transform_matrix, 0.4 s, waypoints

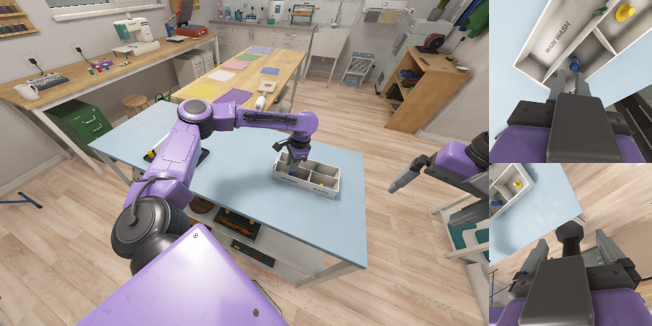R 481 -92 299, 0 0 -100, 0 -100 0, 94. L 561 228 86, 0 0 -100, -61 -79 0, 23. Base. Head 45 48. Camera 107 55 600, 47 47 -75, 70 -71 0
right matrix: 1.000 -0.001 -0.001 0.481 -0.001 -1.000 0.001 -0.092 -0.001 -0.001 -1.000 0.299; gripper: 0.094
left matrix: 0.794 -0.607 0.005 0.561 -0.607 -0.794 -0.001 0.228 0.004 -0.002 -1.000 0.086; gripper: 0.023
base: 0.000 0.000 0.000
head: 0.778 0.841

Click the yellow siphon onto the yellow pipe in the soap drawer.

right matrix: 1.000 -0.001 0.000 0.481 -0.001 -1.000 0.000 -0.091 0.000 0.000 -1.000 0.299
left matrix: 0.773 -0.635 -0.001 0.541 -0.635 -0.773 0.001 0.326 -0.001 -0.001 -1.000 0.125; gripper: 0.032
